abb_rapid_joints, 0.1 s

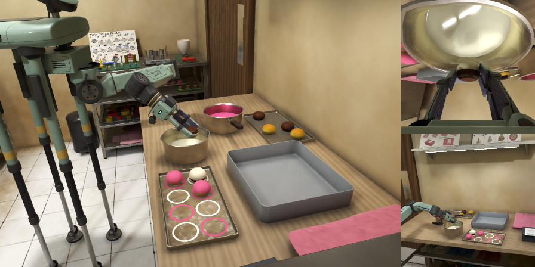R joints -24 95 79 128 -53 -95 -89, 686 -279 107, 73 -16 -67, 21 98 -1, 47. Torso joints 595. Base. Camera 780 -1249 556, -5 90 -43, 100 3 -5
MoveAbsJ [-24.1,95.5,79.3,128.1,-52.8,-95.4,-88.8], vmax, fine, tool0;
g_MoveTo 46.6;
Set_torso [594.9];
Set_base [0.0,0.0,0.0];

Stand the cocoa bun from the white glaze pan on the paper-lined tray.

MoveAbsJ [-23.9,97.6,76.8,127.2,-55.5,-96.1,-86.3], vmax, fine, tool0;
g_MoveTo 45.8;
